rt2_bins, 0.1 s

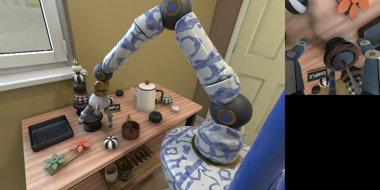R 512 258 827, 21 12 -97, 84 48 24, 138, tips 0 -77 147, 67 38 147, -66 38 147. Base. Camera -49 442 1258, 68 -56 -47, -62 -78 4

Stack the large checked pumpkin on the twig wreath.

0 127 128 128 128 128 128 3 128 128 128 128 128 128 128 128 128 128 128 128
